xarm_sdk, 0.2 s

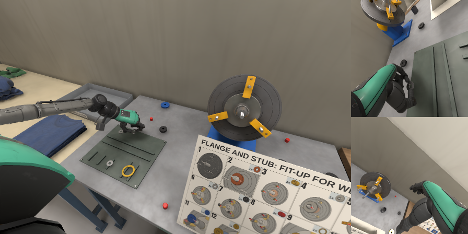R 473 -151 594, 0 0 -100, 100 0 0, 96, tips 15 -12 123, 21 106 124, 4 106 125, -13 107 122, -28 104 102. L 465 446 32, 14 6 -99, -57 82 -3, 11, tips 17 -28 107, 18 -64 108, 6 -44 63, -10 -42 56, -22 -41 51. Base. Head 26 39. Camera 89 37 565, 68 33 -65, 43 -90 -1
right.set_servo_cartesian([473.3, -150.7, 594.1, -179.9, 0.0, 90.0])
right.set_gripper_position(850)
right.move_thumb(14.9, -12.0, 123.1)
right.move_index(21.1, 105.6, 124.2)
right.move_middle(3.9, 106.3, 125.3)
right.move_ring(-12.5, 106.7, 121.6)
right.move_little(-28.1, 104.4, 102.2)
left.set_servo_cartesian([465.4, 446.2, 31.8, -178.5, 8.6, -145.3])
left.set_gripper_position(93)
left.move_thumb(17.0, -28.4, 107.0)
left.move_index(17.6, -63.7, 108.2)
left.move_middle(6.3, -44.3, 63.1)
left.move_ring(-10.1, -42.1, 56.3)
left.move_little(-21.6, -41.1, 51.3)
base.move(0.0, 0.0, 0.0)
head.move(25.6, 39.2)

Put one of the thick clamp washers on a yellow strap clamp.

right.set_servo_cartesian([473.5, -151.2, 593.9, -180.0, 0.0, 90.0])
left.set_servo_cartesian([470.8, 398.6, 51.9, -177.6, 16.0, -150.2])
left.set_gripper_position(0)
left.move_thumb(17.3, -35.2, 103.8)
left.move_index(18.7, -55.8, 104.8)
left.move_middle(6.3, -45.0, 62.6)
left.move_ring(-10.4, -42.1, 56.3)
left.move_little(-21.1, -40.9, 51.4)
